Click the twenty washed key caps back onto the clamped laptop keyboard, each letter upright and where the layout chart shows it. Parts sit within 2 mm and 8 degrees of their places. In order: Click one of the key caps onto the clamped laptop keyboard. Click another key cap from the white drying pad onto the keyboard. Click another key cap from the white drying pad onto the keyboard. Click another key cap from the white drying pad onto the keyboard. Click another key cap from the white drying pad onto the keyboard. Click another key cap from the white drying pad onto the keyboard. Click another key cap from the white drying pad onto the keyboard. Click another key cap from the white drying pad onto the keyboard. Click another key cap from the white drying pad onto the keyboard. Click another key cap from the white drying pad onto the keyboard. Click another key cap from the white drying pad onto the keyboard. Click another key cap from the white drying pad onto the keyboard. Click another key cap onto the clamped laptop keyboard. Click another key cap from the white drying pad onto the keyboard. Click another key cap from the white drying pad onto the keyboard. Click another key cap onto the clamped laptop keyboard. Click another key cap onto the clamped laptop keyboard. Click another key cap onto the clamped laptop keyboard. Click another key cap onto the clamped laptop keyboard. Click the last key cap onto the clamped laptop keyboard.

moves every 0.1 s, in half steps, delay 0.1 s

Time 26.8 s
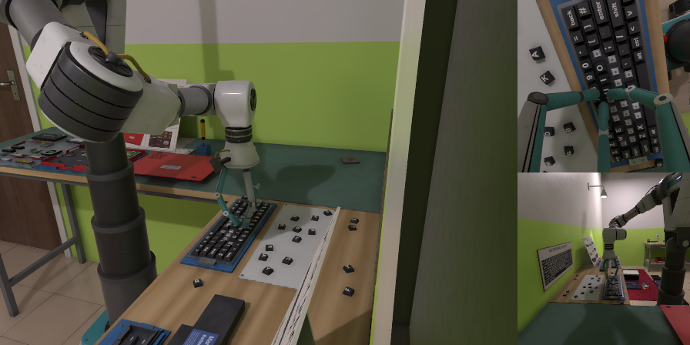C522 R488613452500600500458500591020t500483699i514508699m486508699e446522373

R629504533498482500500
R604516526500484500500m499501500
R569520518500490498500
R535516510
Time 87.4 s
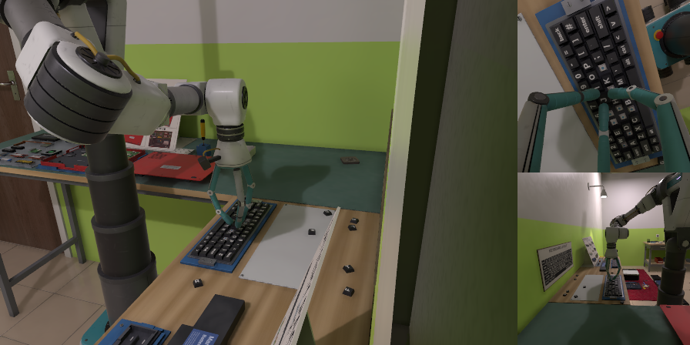C522 R482612451501600500464500593014t500487699i511507699m488507699e443522370

hold
hold
hold
hold
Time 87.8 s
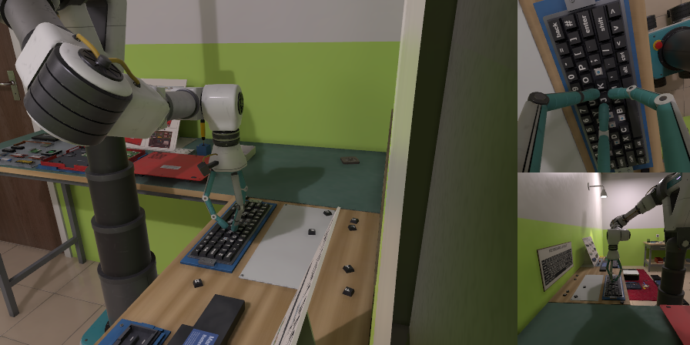C522 R480615452500600501455499589014t500487699i511507699m488507699e443522371

Rt500501500i498498500
Ri499499500m501499500
Rt500499500i500501500m499500500
Rt500499500i501501500m499501500
Rt500498500i502501500m498501500
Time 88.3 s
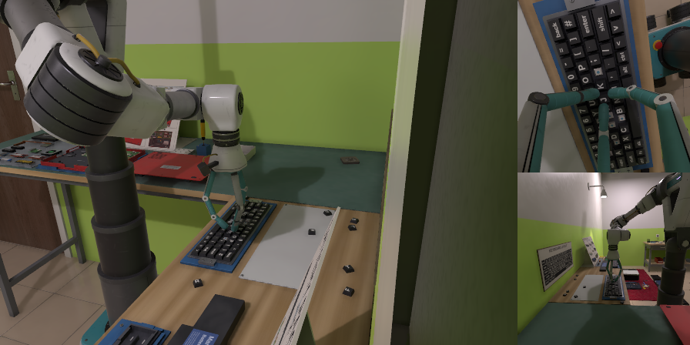C522 R480615452500600501455499589015t500486699i512507699m488507699e443522371

Rt500498500i503501500m498502500
Rt500497500i503501500m498501500
Ri502501500m498501500
Rt500504500i496498500m503498500
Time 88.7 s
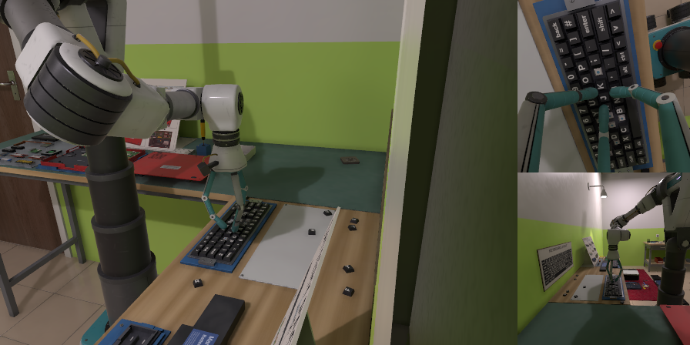C522 R480615452500600501455499589020t500484699i514508699m486509699e443522371

R499494506t500504500
R499492506t500504500
Rt500504500i496497500m503498500
Rt500504500i496498500m503498500
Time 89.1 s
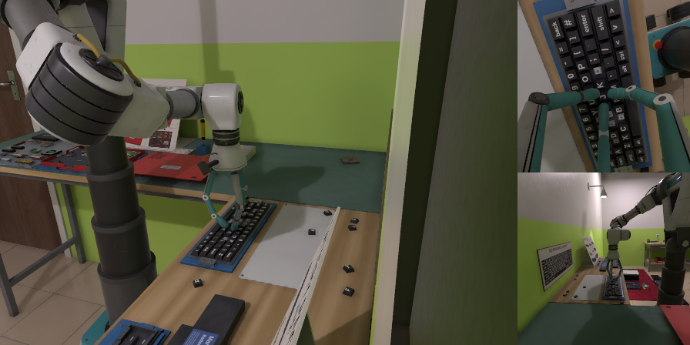C522 R480614452500600501455499589013t500487699i511506699m488507699e443522371

Rt500504500i496498500m503498500
R498502504t500504500i496498500m503498500
R498508504t500504500i496497500m503498500
R498514502t500504500i496497500m503498500
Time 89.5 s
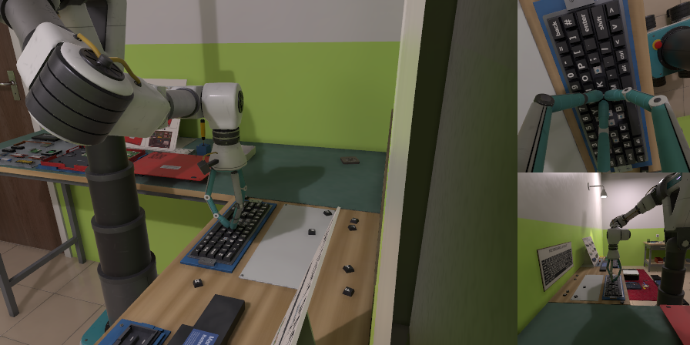C522 R480614452500600501455499589002t500493699i506504699m492504699e443522371

R498516502t500504500m504498500
R498518500t500504500
Rt500501500i499499500m501500500
Rt500507497i490494496m509495496
